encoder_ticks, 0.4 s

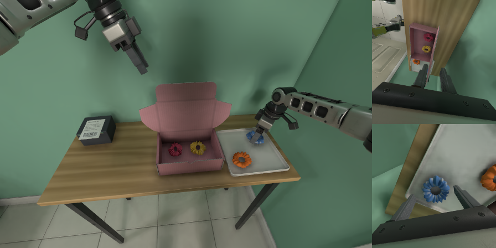R joints 67 48 -81 56 87 -68 -37, 545 -394 35, 10 9 -99, -69 73 0, 95. L joints 102 11 -83 43 110 -93 -57, 581 49 348, -1 -38 -93, 100 -4 0, 30. Torso joints 449. Base. Camera 122 -12 529, 73 -11 -68, -14 -99 0
2809,2595,1122,2684,3039,1276,1623,95,3209,2175,1102,2536,3304,991,1401,30,449,0,0,2048

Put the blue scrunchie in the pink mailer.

2794,2572,1124,2649,3038,1291,1608,55,3209,2175,1102,2536,3304,991,1401,30,449,0,0,2048
